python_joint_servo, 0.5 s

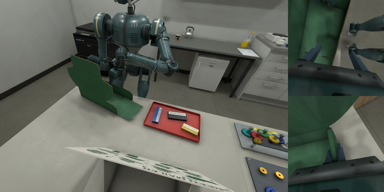R joints 8 0 -18 119 -15 -98 29, 461 -169 829, 53 -14 -84, -29 -96 -2, 9. L joints 62 26 -65 105 78 -94 -31, 405 28 902, -8 -28 -96, -97 23 1, 93. Torso joints 369. Base. Camera 1065 364 1387, -76 -16 -63, -25 97 6
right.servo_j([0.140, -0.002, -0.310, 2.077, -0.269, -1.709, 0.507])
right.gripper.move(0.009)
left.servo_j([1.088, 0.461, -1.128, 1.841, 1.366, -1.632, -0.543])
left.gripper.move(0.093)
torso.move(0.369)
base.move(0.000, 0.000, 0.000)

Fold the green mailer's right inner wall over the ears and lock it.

right.servo_j([0.145, 0.047, -0.297, 2.084, -0.136, -1.663, 0.385])
right.gripper.move(0.000)
left.servo_j([1.059, 0.547, -1.075, 2.007, 1.287, -1.631, -0.114])
left.gripper.move(0.100)
